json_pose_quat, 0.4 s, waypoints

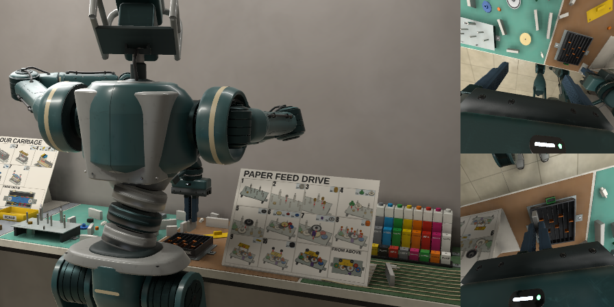R 344 -2 927, -1 -1 -100, 0 100 -1, 8. L 380 229 1114, 0 0 -100, -1 -100 0, 110. Base. Camera -1216 -680 1408, 93 33 -17, 34 -94 1
{"right": {"position": [0.344, -0.002, 0.927], "rotation": [0.007, -0.001, -1.000, 0.004], "gripper": 0.008}, "left": {"position": [0.380, 0.229, 1.114], "rotation": [0.001, -1.000, 0.003, 0.002], "gripper": 0.110}, "base": [0.000, 0.000, 0.000]}

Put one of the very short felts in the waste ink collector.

{"right": {"position": [0.353, 0.035, 0.888], "rotation": [0.004, 0.000, -1.000, 0.002], "gripper": 0.000}}
